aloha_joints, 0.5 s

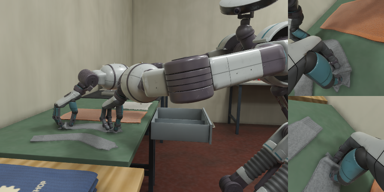R joints 106 31 -78 70 60 -55 28, 976 -136 822, 1 0 -100, 96 26 1, 20, tips 21 35 153, 29 75 155, 6 75 154. L joints 113 32 -94 105 54 -52 44, 740 -72 822, 3 -3 -100, -76 65 -4, 18, tips 21 -35 153, 29 -73 155, 6 -74 155. Torso joints 364. Base. Camera 656 1049 1149, -6 -99 -16, -100 6 1
[1.969, 0.558, -1.641, 1.830, 0.945, -0.913, 0.764, 0.15, 0.021, -0.035, 0.153, 0.029, -0.073, 0.155, 0.006, -0.074, 0.155, 1.858, 0.545, -1.361, 1.226, 1.041, -0.959, 0.484, 0.17, 0.021, 0.035, 0.153, 0.029, 0.075, 0.155, 0.006, 0.075, 0.154, 0.364, 0.000, 0.000, 0.000]

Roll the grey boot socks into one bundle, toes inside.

[1.966, 0.545, -1.639, 1.810, 0.946, -0.907, 0.758, 0.00, 0.021, -0.047, 0.153, 0.029, -0.061, 0.154, 0.006, -0.064, 0.155, 1.851, 0.558, -1.361, 1.249, 1.034, -0.963, 0.495, 0.01, 0.021, 0.044, 0.153, 0.029, 0.064, 0.155, 0.006, 0.065, 0.154, 0.364, 0.000, 0.000, 0.000]
